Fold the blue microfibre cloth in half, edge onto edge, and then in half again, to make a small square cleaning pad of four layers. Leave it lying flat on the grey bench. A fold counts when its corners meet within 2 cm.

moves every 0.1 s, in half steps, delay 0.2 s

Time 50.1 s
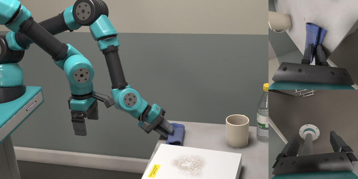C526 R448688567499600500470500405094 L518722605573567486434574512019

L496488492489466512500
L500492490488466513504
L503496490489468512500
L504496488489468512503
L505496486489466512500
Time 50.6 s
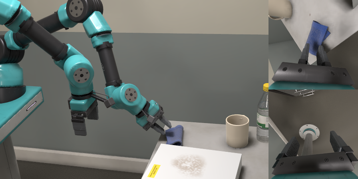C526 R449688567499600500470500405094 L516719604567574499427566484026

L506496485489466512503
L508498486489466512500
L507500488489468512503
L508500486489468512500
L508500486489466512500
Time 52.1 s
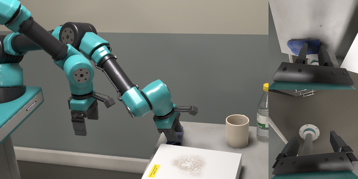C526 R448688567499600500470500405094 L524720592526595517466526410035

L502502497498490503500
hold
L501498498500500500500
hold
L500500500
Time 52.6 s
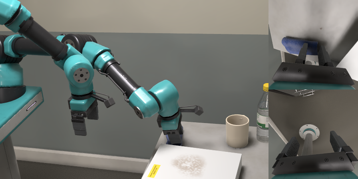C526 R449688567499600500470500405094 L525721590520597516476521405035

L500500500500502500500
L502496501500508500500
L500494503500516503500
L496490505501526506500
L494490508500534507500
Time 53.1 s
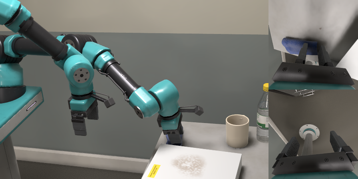C526 R448688567499600500470500405094 L525720590520597515472521406035

L494490511500536507500
L493494512501536508500
L492496514501538508500
L492496514500538507500
L492496514501536506500
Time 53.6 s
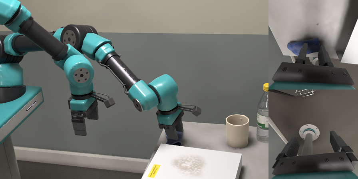C526 R448688567499600500470500405094 L523718593517598510442518421035

L492498514501536506500
L494500515501536508500
L494502515501536508500
L491504516500536507500
L491502516500538507500
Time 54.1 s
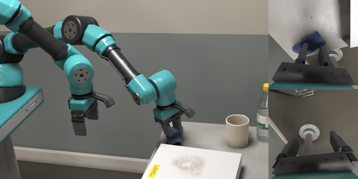C526 R449689567499600500470500405094 L521717597513599505417514446035

L492502514501536508500
L492504514501536508500
L492506514500536507500
L493508512501536506500
L496508509501528506500
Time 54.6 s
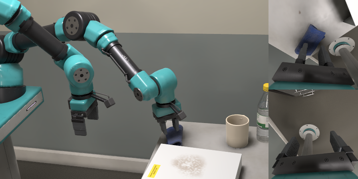C526 R448688567499600500470500405094 L519718601507600501402507479035

L496506505501520506500
L499504502500512503500
hold
hold
hold
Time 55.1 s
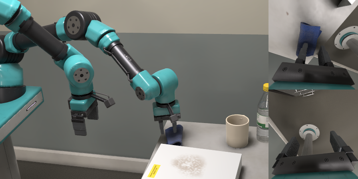C526 R448688567499600500470500405094 L518720603503600500400503499035

L500502500
L500508500
L498510499500498500500
L498512499
L498512499
L498512499
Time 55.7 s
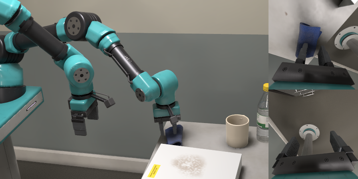C526 R448688567499600500470500405094 L517722603504600500400504498035

L498510499500498500500
L498512499
L498512499
L500512500
L500510500
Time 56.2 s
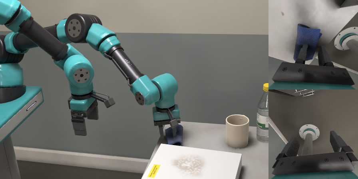C526 R448688567499600500470500405094 L517725602503600500400503497035

L501510498
L501510498
L500512500
L500514500
L500498500
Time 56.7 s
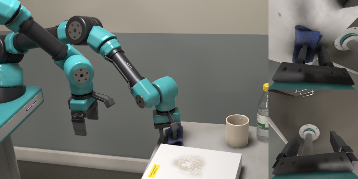C526 R448688567499600500470500405094 L517728602504600500400504497035

hold
hold
hold
hold
hold
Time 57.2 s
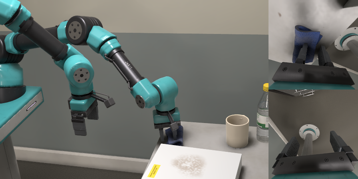C526 R448688567499600500470500405094 L517727602504600500400504497035

L500498500500500500494
L502494501500500500487
hold
L503498500500500500492
hold
L503500500500500500495
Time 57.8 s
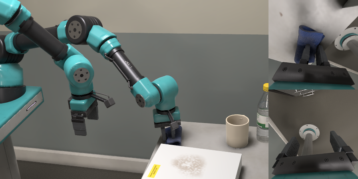C526 R448688567499600500470500405094 L518727602504600500400504497014

L503500500
L503500500500500500495
L503500500
hold
L503500500
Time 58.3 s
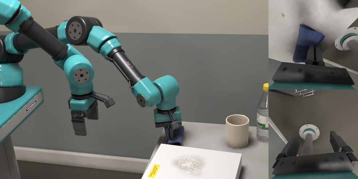C526 R448688567499600500470500405094 L518726602504600500400504497003

hold
L502500501
hold
hold
hold
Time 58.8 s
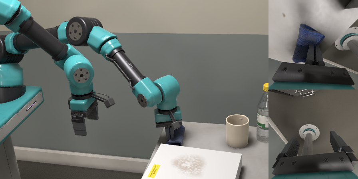C526 R448688567499600500470500405094 L519726602504600500400504497003

L503486500500494497500
L506470502500488493500
L509454504502482491500
L514442508501478488500
L522436511502476487500
L528438513502476487500
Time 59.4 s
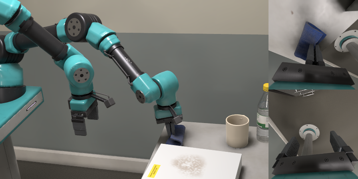C526 R448688567499600500470500405094 L520719603509600502401509487003

L534444515502476487500
L538448519501476488500
L544458521501478488500
L552464524501478486500
L557478528502478487500
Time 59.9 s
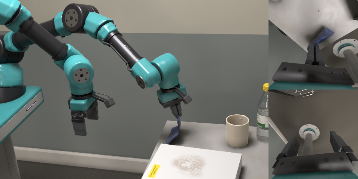C526 R448688567499600500470500405094 L529703607520598507408521466003

L558488529501480488500
L553496525502482491500
L546498522502484491500
L532502514500490493500
L521502508501494496500
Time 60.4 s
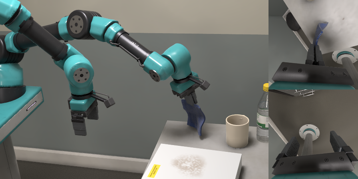C526 R449689567499600500470500405094 L544699615528595513419530449003

hold
hold
hold
hold
hold
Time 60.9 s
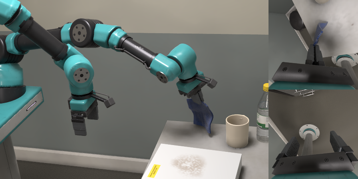C526 R449688567499600500470500405094 L548699616530594514422533446003

hold
hold
hold
hold
hold
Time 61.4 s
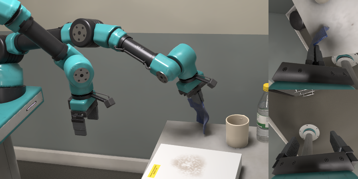C526 R449688567499600500470500405094 L548699616530594514422533446003

L498502499502500497500
L495508496506500492500
L489514492512498487500
L481520488518496483500
L472520481516498485500
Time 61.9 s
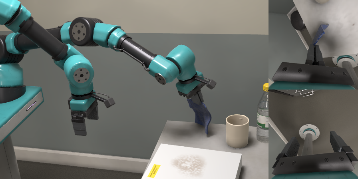C526 R449688567499600500470500405094 L547700616533593518424538448003

L465518476512498487500
L461520475509498492500
L463524477506500495500
L464530478
L466536479500500500500
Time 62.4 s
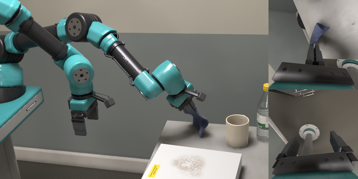C526 R449688567499600500470500405094 L538706610543585529430552452003

L467538480498500503500
L470538480496500505500
L470540480496500505500
L470542480496500505500
L472540481495500506500
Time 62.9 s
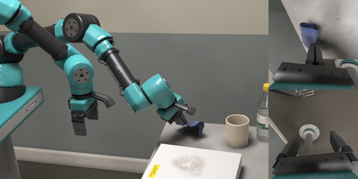C526 R449688567499600500470500405094 L529716604542586528429551451003

L474536485495500506500
L481526488
L488516493499500502500
L495508496
L498502499
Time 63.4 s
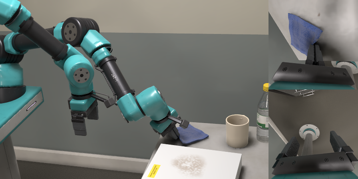C526 R449688567499600500470500405094 L522725600538589526427546450003

hold
hold
L503498502500500500513
L506496505
L506494505
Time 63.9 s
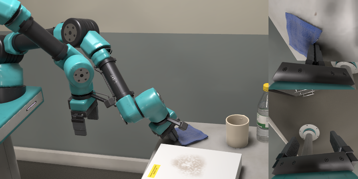C526 R448688567499600500470500405094 L522725600538589525427546450003

L504492501
L498484496500506503500
L492476491502514504500
L491476496501524506500
L493482502501532508505
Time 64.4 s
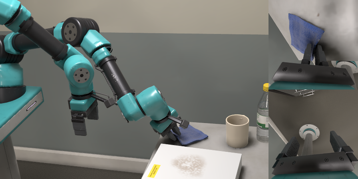C526 R448688567499600500470500405094 L523722600538589524424545452016

L500486507502536507500
L500494507502538507508
L501496508501536508500
L503496510501536508503
L504496511501536508500
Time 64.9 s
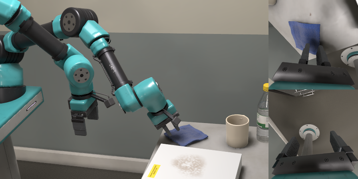C526 R448688567499600500470500405094 L521719601538591514411540479024

L503498512503536510503
L503500512504536508500
L503498512502536507503
L503500512501536508500
L505500514501536508500
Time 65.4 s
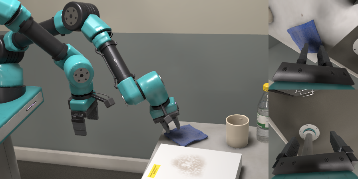C526 R448688567499600500470500405094 L522718604534594504406533513033

L505502514501536508500
L506502515501536508500
L505504516502536507500
L507504518502536507500
L508504516503538510500
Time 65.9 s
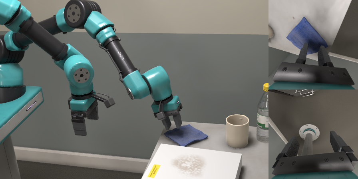C526 R448688567499600500470500405094 L524718608526596494414526544033

L508506516503538510500
L506508515502536507500
L508510516502536507500
L506510515501536508500
L508508513501534508500
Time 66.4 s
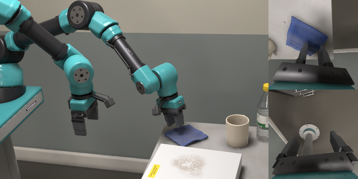C526 R448688567499600500470500405094 L526720612515598489433519572033

L506506512502528507500
L506506509502520504500
L502504504502512501500
hold
L500498500500500500500
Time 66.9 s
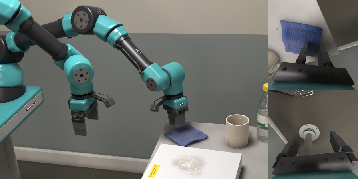C526 R449688567499600500470500405094 L527722616507599488453514587033

hold
L500500500
L500506500
L499510502
L496510502
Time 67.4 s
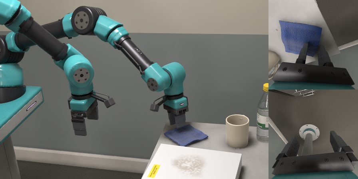C526 R448688567499600500470500405094 L527722616506599488454514587033

L496510502
L496510502500498500500
L498510503
L499510502
L499512502
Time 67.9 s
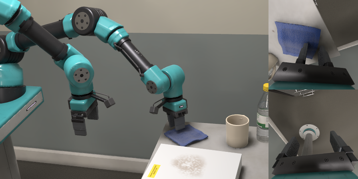C526 R448688567499600500470500405094 L526725616506599488453514587033

L499512502
L500512500
L500512500
L500510500
L500500500500500500503
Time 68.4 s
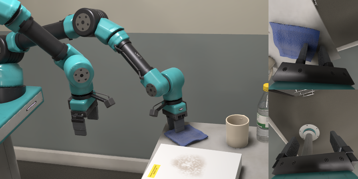C526 R448688567499600500470500405094 L526728616506599488453514587033

L500500500500500500503
hold
hold
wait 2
L501502498500500500492
L501504498500500500486
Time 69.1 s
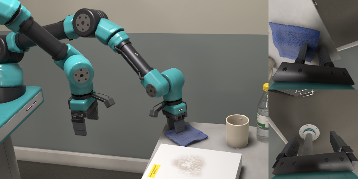C526 R449688567499600500470500405094 L526728616506599488453514587036

L501504498
L502504497500500500490
hold
L501504496498500499493
hold
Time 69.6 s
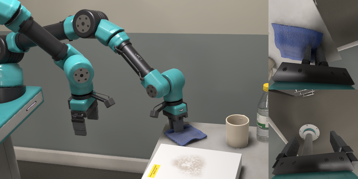C526 R448688567499600500470500405094 L527728616506599488453513587014

L500504497
hold
L500504497
hold
L500504497
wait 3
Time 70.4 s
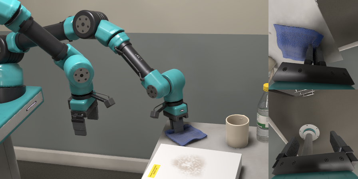C526 R448688567499600500470500405094 L527728615507599487453514587007

L498496499502496501500
L495486496500490503500
L491470496502482504500
L487456498503476502500
L484450495503472502495
L481448496504468505500
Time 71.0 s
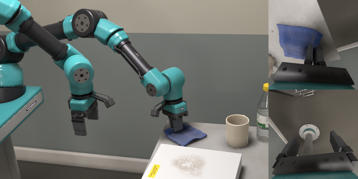C526 R448688567499600500470500405094 L526724614506599489444512582007

L478452493504468505500
L476454492502470504500
L475464493504470505500
L473468492504470505500
L472472491504470505500
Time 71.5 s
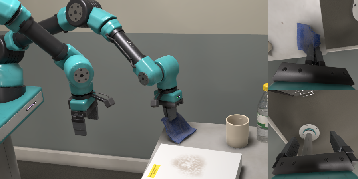C526 R449688567499600500470500405094 L520711613505600494422508562004

L472472491504468505500
L470474490504468505500
L467472490502470504500
L467474490502470504500
L470478490502472504500
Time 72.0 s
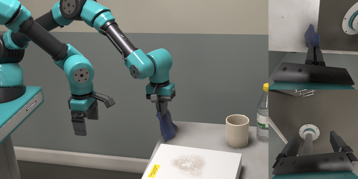C526 R449688567499600500470500405094 L512703610502600498407503537004

L478482493502480504500
L485490496502488504500
L494496498502494501500
L498500499
hold
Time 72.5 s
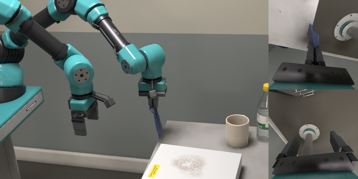C526 R448688567499600500470500405094 L505698608499600500402499519004

hold
hold
hold
hold
hold
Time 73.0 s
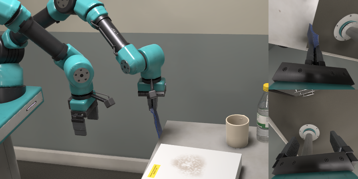C526 R448688567499600500470500405094 L505698608499600500402499519004

hold
hold
hold
L508506499
L518512496
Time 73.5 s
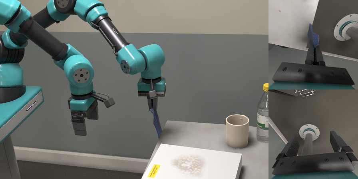C526 R448688567499600500470500405094 L505698608499600500402500519004

L532522494
L544526491500498497500
L556528489499498494500
L561522489498500489500
L557520491496500479500
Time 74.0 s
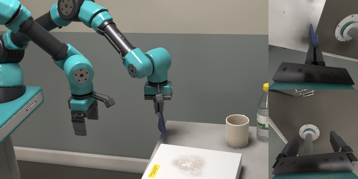C526 R448688567499600500470500405094 L513703607500600500402501518004

L547516491495500471500
L538516493494500468500
L529520495494498465500
L521524498494498465500
L512524497493500467500
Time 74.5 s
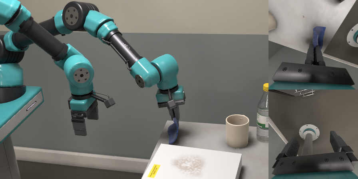C526 R449688567499600500470500405094 L527708604523597496404523518004

L504520498493502470500
L496516499495502474500
L492516501494500475500
L484512501494500478500
L480512503494502478500
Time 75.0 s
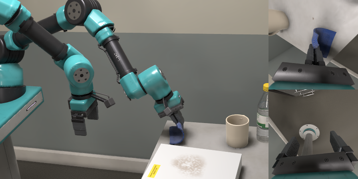C526 R449688567499600500470500405094 L529714604549587492415549516004

L480508503494502481500
L482508504496502485500
L486504502497500488500
hold
hold
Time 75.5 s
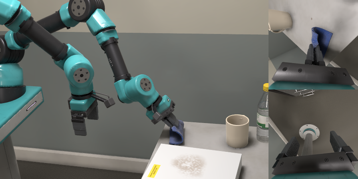C526 R448688567499600500470500405094 L524717605563577488424564514004

hold
hold
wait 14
L495504506499498494500
L489508512499494492500
L485514516498490486500
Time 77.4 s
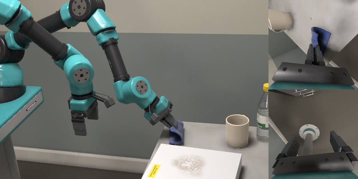C526 R448688567499600500470500405094 L523717605565575488426566513004

L482520517498488483500
L486528512498492486500
L489532504
L494526501
L498516499
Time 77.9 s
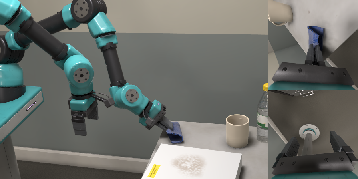C526 R449688567499600500470500405094 L519722608573568492433574507004

hold
hold
hold
L506492499499500504500
L510480497502504511500
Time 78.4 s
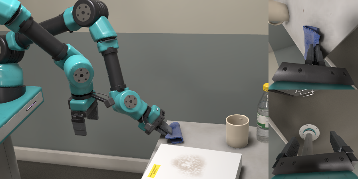C526 R448688567499600500470500405094 L519725608573567492433574507004

L513466492502506517500
L517458488503508522500
L516462485503510525500
L516466485505510524500
L519474484506508522500
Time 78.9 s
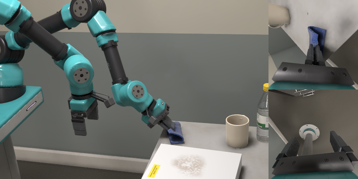C526 R449688567499600500470500405094 L522718606562578490423563512004

L525482487506508519500
L525492487504508515500
L518508493503506502500
L508526499504506491500
L496530505502504484500
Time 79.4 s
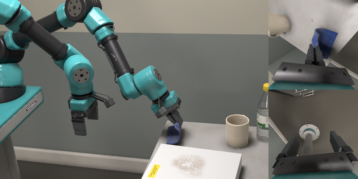C526 R448688567499600500470500405094 L529713602548587488415549520004

L485526504500502480500
L480520503500502480500
L485514504499502484500
L490508503500500490500
L494504501501500496500
